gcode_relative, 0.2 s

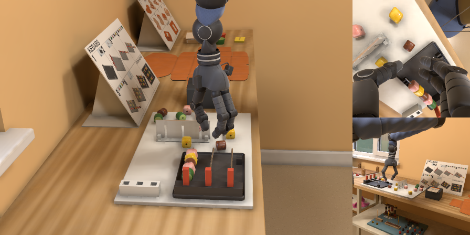R 588 76 97, -5 3 -100, -90 42 6, 36, tips 0 -30 177, 15 28 178, -15 29 178. Base. Camera 147 1182 651, 41 -82 -40, -90 -43 -4

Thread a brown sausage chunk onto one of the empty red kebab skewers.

G91 G1 X-5.6 Y-18.8 Z-5.6 A0.6 B1.1 C-13.4 S36.2
